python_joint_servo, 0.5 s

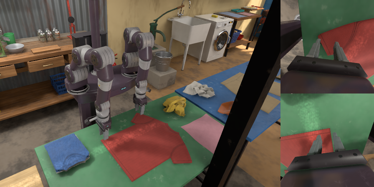R joints -9 35 28 129 0 -12 -80, 284 -152 847, 0 0 -100, -100 1 0, 38. L joints -10 1 71 117 0 -10 -81, 217 161 850, 1 0 -100, 100 -1 1, 45. Torso joints 748. Base. Camera 1064 -542 1709, -65 53 -55, 61 79 6
right.servo_j([-0.164, 0.610, 0.487, 2.250, 0.003, -0.202, -1.404])
right.gripper.move(0.038)
left.servo_j([-0.176, 0.020, 1.238, 2.042, 0.007, -0.167, -1.407])
left.gripper.move(0.045)
torso.move(0.748)
base.move(0.000, 0.000, 0.000)

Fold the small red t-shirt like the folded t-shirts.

right.servo_j([-0.163, 0.699, 0.526, 2.182, 0.002, -0.264, -1.403])
left.servo_j([-0.200, 0.103, 1.334, 1.966, 0.006, -0.272, -1.382])
